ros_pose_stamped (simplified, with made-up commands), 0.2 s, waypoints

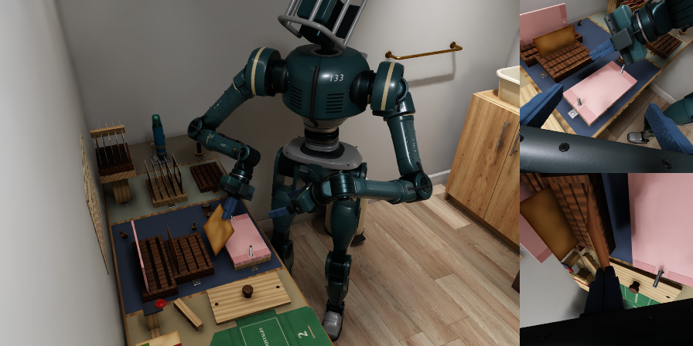R 445 -182 133, 71 -8 -70, -55 56 -62, 0. L 427 2 223, -8 -82 -57, -99 14 -6, 110. Base. Camera 1362 322 980, -77 -32 -55, -38 92 -1
right_pose: {position: {x: 0.4447, y: -0.1824, z: 0.1333}, orientation: {x: -0.420, y: 0.819, z: -0.214, w: 0.326}}
right_gripper: {position: 0.0000}
left_pose: {position: {x: 0.4271, y: 0.0017, z: 0.2226}, orientation: {x: 0.571, y: -0.677, z: 0.327, w: 0.331}}
left_gripper: {position: 0.1100}
base: {forward: 0.0000, left: 0.0000, turn_left: 0.000}

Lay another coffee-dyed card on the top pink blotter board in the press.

right_pose: {position: {x: 0.3889, y: -0.1279, z: 0.0892}, orientation: {x: -0.430, y: 0.714, z: -0.403, w: 0.379}}
left_pose: {position: {x: 0.4269, y: 0.0017, z: 0.2230}, orientation: {x: 0.571, y: -0.677, z: 0.327, w: 0.331}}
base: {forward: -0.0004, left: 0.0000, turn_left: 0.000}
